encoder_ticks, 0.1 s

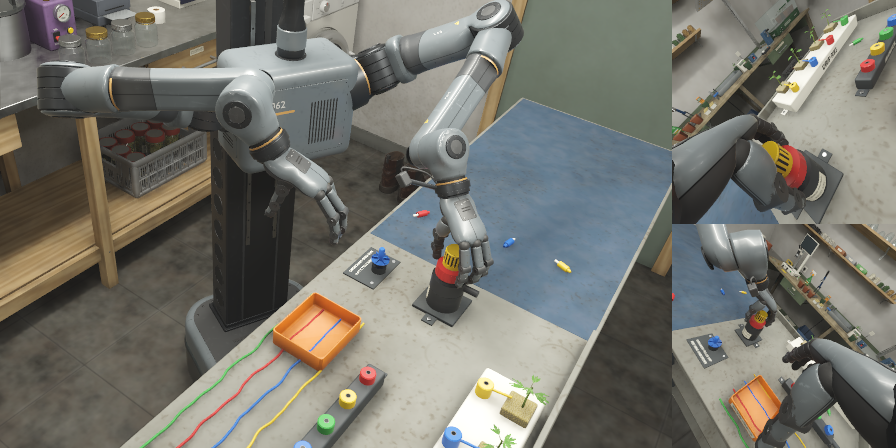R joints 92 100 -63 126 116 -63 6, 494 -200 234, 0 0 -100, 71 70 0, 96, tips 17 -13 122, 29 106 123, 6 107 125, -18 107 121. L joints 122 62 -118 121 71 -52 91, 584 77 102, -1 1 -100, -100 1 1, 65, tips 17 -6 124, 27 -87 125, 6 -88 124, -16 -87 121. Torso joints 551. Base. Camera 1233 -654 887, -65 46 -60, 51 86 10
3093,3190,1326,3482,3373,1333,2112,96,17,-13,122,29,106,123,6,107,125,-18,107,121,3439,2750,706,3425,2857,1457,3081,65,17,-6,124,27,-87,125,6,-88,124,-16,-87,121,551,0,0,2048

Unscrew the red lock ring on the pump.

3094,3189,1326,3480,3374,1331,2111,96,17,-13,122,29,106,124,6,107,125,-18,107,121,3417,2810,712,3411,2933,1624,2736,65,17,-6,124,27,-87,125,6,-88,124,-16,-88,121,550,0,0,2048
